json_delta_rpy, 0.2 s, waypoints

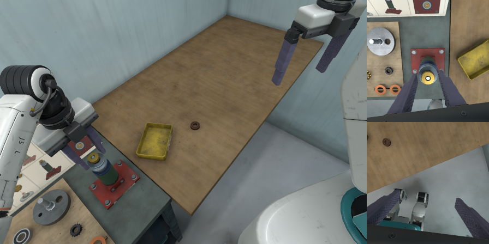R 410 -161 316, 0 0 -100, 0 -100 0, 128. L 432 427 192, 0 0 -100, 61 -79 0, 48. Base. Camera 95 249 658, 61 -16 -78, -31 -95 -6

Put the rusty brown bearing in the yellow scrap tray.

{"right": {"position": {"x": 0.0, "y": -0.1, "z": 0.0}}, "left": {"position": {"x": 0.7, "y": -2.5, "z": 17.7}, "rotation": {"roll": 0.0, "pitch": -0.1, "yaw": 0.1}}, "base": {"forward": -0.1, "left": 0.0, "turn_left": 0.0}}
